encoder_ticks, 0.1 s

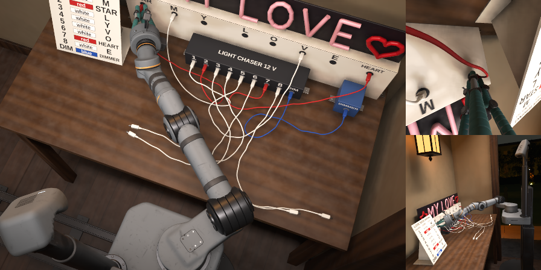R joints 33 -82 85 20 105 -21 60, 783 445 156, 82 47 -31, -57 67 -48, 16. Torso joints 731. Base. Camera -75 -123 1522, 34 14 -93, 35 -94 -1
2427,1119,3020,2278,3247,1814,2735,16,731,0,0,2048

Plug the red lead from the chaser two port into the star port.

2432,1113,3020,2276,3247,1809,2737,9,731,0,0,2048
